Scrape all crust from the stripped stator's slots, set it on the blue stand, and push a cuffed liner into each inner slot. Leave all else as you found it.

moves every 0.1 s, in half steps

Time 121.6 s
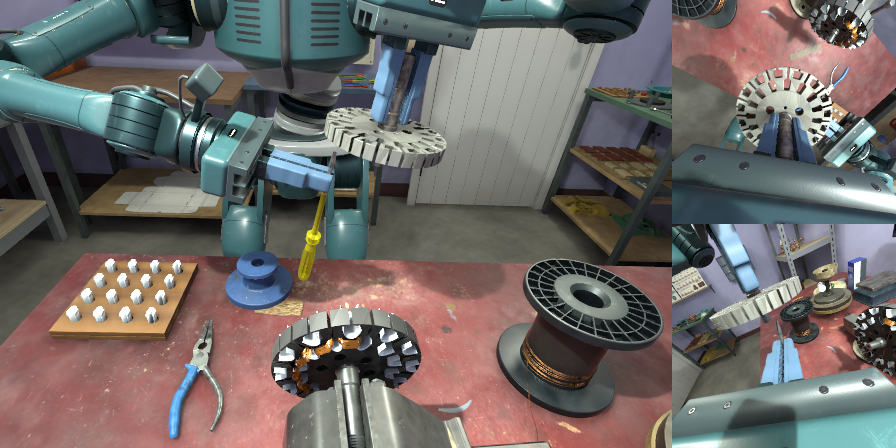C532 R502549349597521493489514402003e381533388 L515530352480598501407482467017e587501388

R524494547489502466500 L504496501491522540500
R524488547487502465500 L503494500491520542500
R521490547487500465500 L503494500491520542500
R523490545490500465500 L503494503491520542500
R521492547490500465500 L503492503490520544500
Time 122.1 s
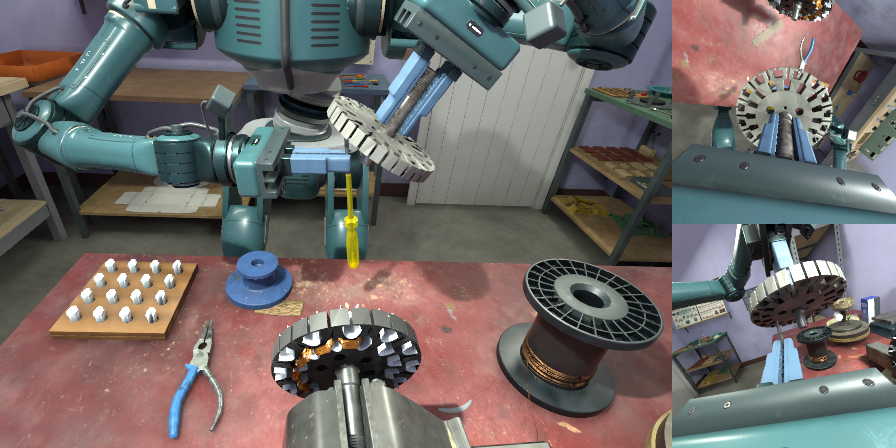C532 R508547361599490491491507401003e388559403 L516532351446584501416447488017e598511399

R521490547489500466500 L503492503491520542500
R520490545489502466500 L504490501491520542500
R517492542490502467500 L506490503491518540500
R511494528493502479500 L506492503493512527500
R503496511497500492500 L501492501e506500508
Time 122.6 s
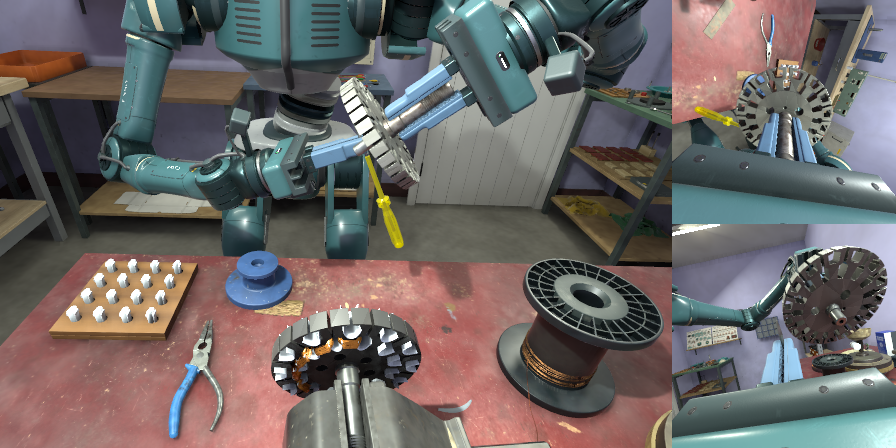C532 R512545371592463491491500400003e403577422 L517531352422562507438422505017e602519406

hold
R499500501 L499490501
R499498501499498501500 L501492504501500504500
R487494499493496504500 L501492501
R469490491486490508500
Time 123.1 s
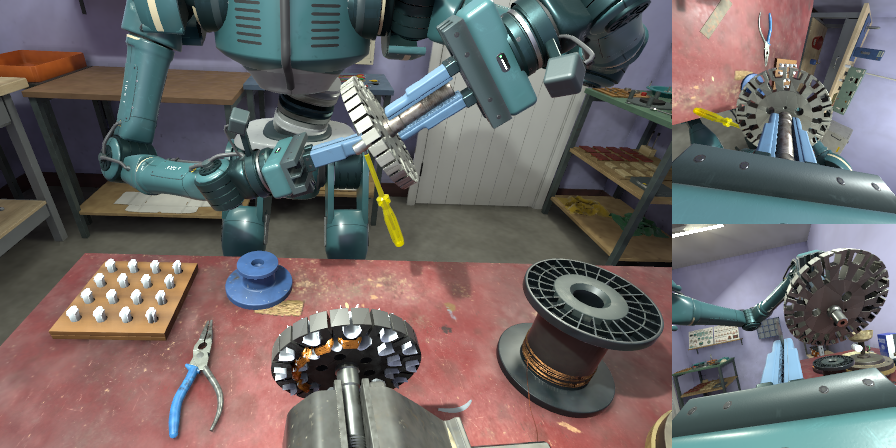C532 R511544371593464494492498400003e402576421 L517531352422562507438421505017e603518407

R442482481473482515500 L501496501500500500500
R417474473463474523500e428432428 L503498506499500496500
R401470469456470527500e425418425 L508504509500500489500
R397470467453470527500 L510508510500498483500
R398474469452468528500 L513514510499498479500
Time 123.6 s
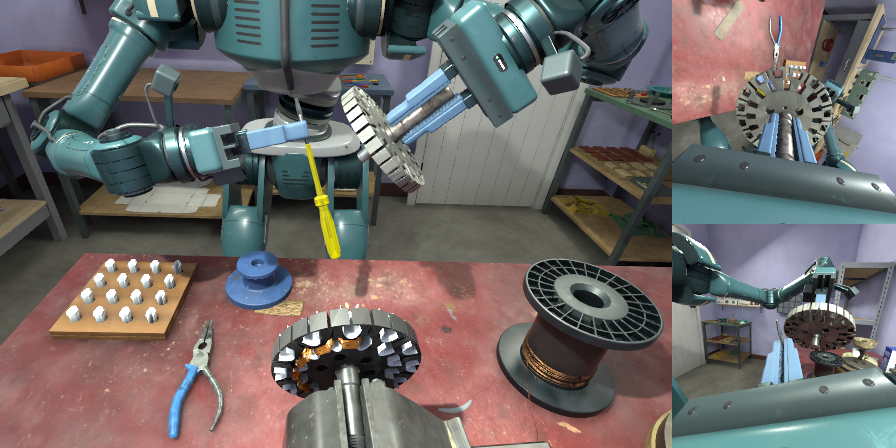C532 R490539364596486523517468407003e386560405 L518534353428569506431428505017e603517406

R401480469450466530500 L513514513499498479500
R419504476446464531500 L514512511499498479500
R439530484443462534500 L514514511499498476500
R455552491441460537500 L513512510499498476500
R463564491439458538500 L513512513500498477500
